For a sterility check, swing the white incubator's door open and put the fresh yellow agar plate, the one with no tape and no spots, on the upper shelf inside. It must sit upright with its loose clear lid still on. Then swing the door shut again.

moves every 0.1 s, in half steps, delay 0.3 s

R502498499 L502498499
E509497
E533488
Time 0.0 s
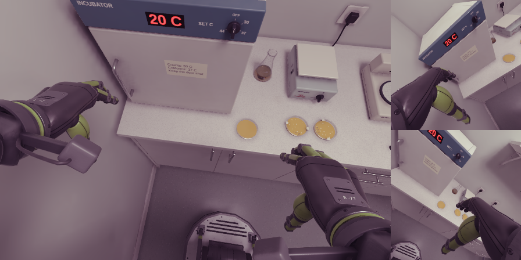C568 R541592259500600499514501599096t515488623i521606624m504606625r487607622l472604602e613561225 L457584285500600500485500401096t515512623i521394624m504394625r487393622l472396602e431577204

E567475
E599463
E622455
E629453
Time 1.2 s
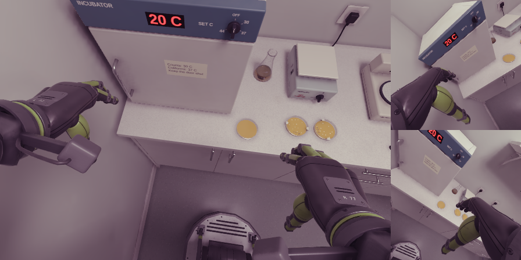C568 R541592259500600499514501599096t515488623i521606624m504606625r487607622l472604602e613561225 L457584285500600500485500401096t515512623i521394624m504394625r487393622l472396602e431577204

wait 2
E487505
E460514
E426527
E396538
E376546
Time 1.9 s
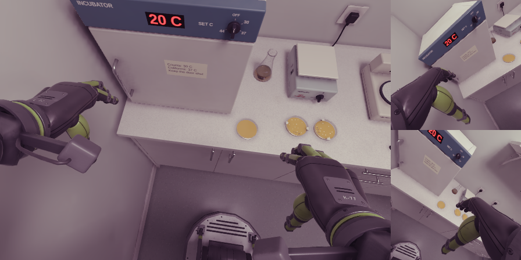C568 R541592259500600499514501599096t515488623i521606624m504606625r487607622l472604602e613561225 L457584285500600500485500401096t515512623i521394624m504394625r487393622l472396602e431577204

E371547
E382543
E408534
E444521
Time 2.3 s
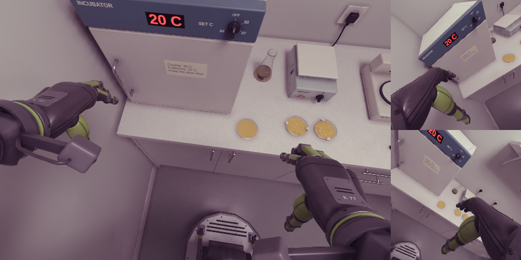C568 R541592259500600499514501599096t515488623i521606624m504606625r487607622l472604602e613561225 L457584285500600500485500401096t515512623i521394624m504394625r487393622l472396602e431577204

hold
hold
hold
hold
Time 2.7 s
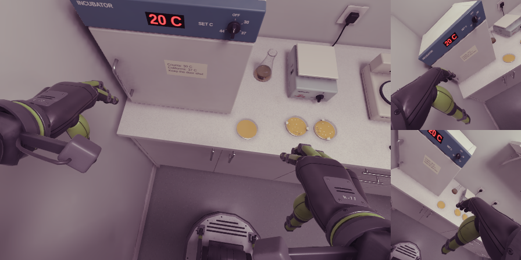C568 R541592259500600499514501599096t515488623i521606624m504606625r487607622l472604602e613561225 L457584285500600500485500401096t515512623i521394624m504394625r487393622l472396602e431577204

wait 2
R502500499
R502508499e498508500 L502506499e500510500
R502522499e498524500 L502522499e500526500
R502538499e500538502 L502538499e498540500
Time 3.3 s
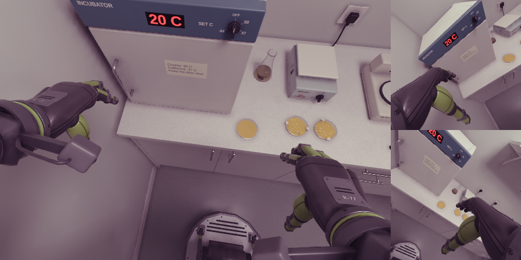C568 R541592259500600499514501599096t515488623i521606624m504606625r487607622l472604602e613561225 L457584285500600500485500401096t515512623i521394624m504394625r487393622l472396602e431577204

R502548499e501544504 L502548499e494548499
R502548499e501544502 L502548499e494548499
R502544499e500542500 L502542499e498544500
R502538499e498540500 L502536499e500542500
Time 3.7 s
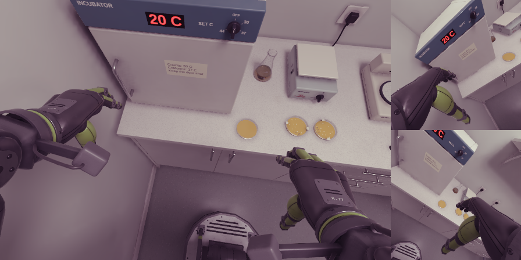C568 R541599259500600499514501599096t515488623i521606624m504606625r487607622l472604602e613566225 L457591285500600499485499401096t515512623i521394624m504394625r487393622l472396602e430582204

R502538499e498540500 L504536499e500542500
R502536499e498540500 L504536499e500540500
R502526499e495538497 L502526499e506534501
R502510499e495522497 L502510499e506520501
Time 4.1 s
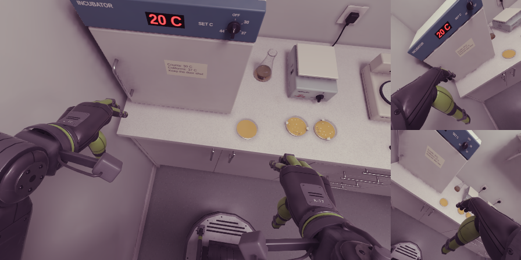C568 R541608259500600499514501599096t515488623i521606624m504606625r487607622l472604602e613576225 L457601285500600500485500401096t515512623i521394624m504394625r487393622l472396602e430592203

hold
hold
hold
hold
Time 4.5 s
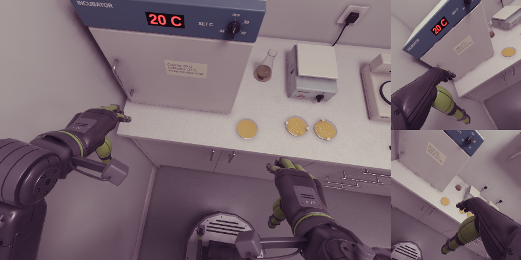C568 R541613259500600499514501599096t515488623i521606624m504606625r487607622l472604602e613583225 L457606285500600500485500401096t515512623i521394624m504394625r487393622l472396602e431599204

L493514488503490495500t500495501i500505501m500506500r500506500l500504502
L484528474505476489500t500489501i500512501m500512500r500512500l500509505
L474542461506466483500t500488501i500514501m500512500r500512500
L470552452509458480500t500487500i500511500m500512500r500512500l501506503
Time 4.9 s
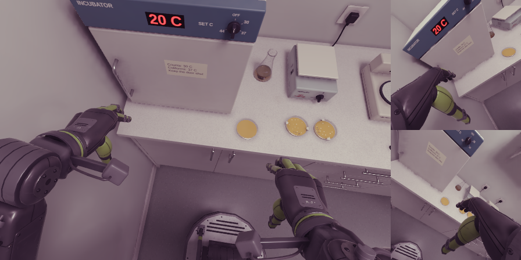C568 R541613259500600499514501599096t515488623i521606624m504606625r487607622l472604602e613583225 L457606285500600500486500401096t515512623i521395624m504394625r487393622l472396602e431598204

L469558449509454478500t500488500i500511500m500512500r500512500l501509503
L471558450509454478500t500488500i500511500m500512500r500512500l501510502e468582443
L475560457509454480500t500488500i500511500m500512500r500512500l500512501
L483564467507458479500t500495500i500502500m500501500r500506500
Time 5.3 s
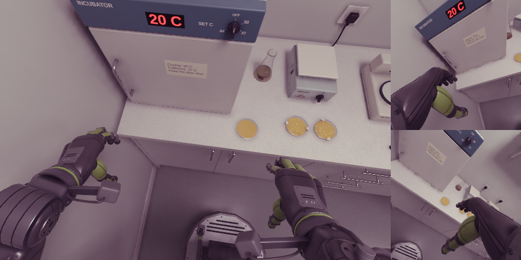C568 R541613259500600499514501599096t515488623i521606624m504606625r487607622l472604602e613583225 L452617276513599508515506401071t515496624i521411626m504410625r488409622l472405607e423610194

L498572489507474479500t501476495i500512498m500506498r500505500l500507500
L514580511507492481500t500498500i500504500m500505500r500503500
L528588531508504483500t500501500m500504500r500503500l500503500
L535594543508508483500t500494499i500505499m500501500
